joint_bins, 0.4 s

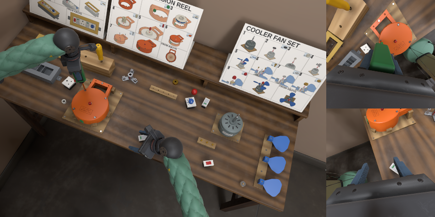R joints 25 32 -41 110 -110 68 -39, 670 -23 101, 7 72 -69, 99 -11 0, 72. L joints 56 48 -57 99 -112 99 -11, 799 318 214, 0 0 -100, -80 -60 0, 42. Torso joints 812. Base. Camera 350 -184 1201, 42 10 -90, 41 -91 9

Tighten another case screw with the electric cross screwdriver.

128 128 128 128 128 128 128 166 128 128 128 128 128 128 128 73 128 128 128 128
